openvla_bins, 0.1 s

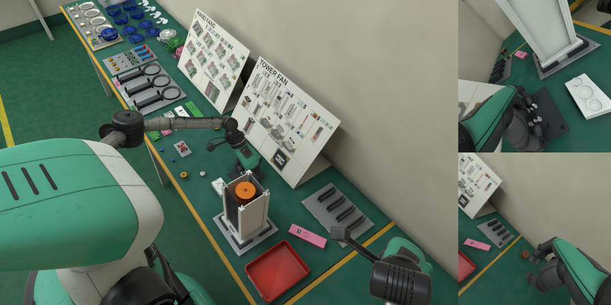R 306 233 632, 4 61 79, 72 -56 40, 19, tips 15 30 124, 23 64 125, 6 64 125, -10 40 66, -22 39 60. L 65 87 1178, 4 61 79, -67 -57 47, 28, tips 16 -17 106, 16 -77 107, 6 -43 74, -9 -41 66, -21 -40 60. Base. Camera 985, -4 -61 -79

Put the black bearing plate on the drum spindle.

128 128 128 128 128 128 52 128 128 128 128 128 128 128 128 128 128 128 128 128 128 128 128 127 128 128 129 125 58 128 125 128 128 131 128 128 128 128 128 128 128 128 128 128 128 128 128
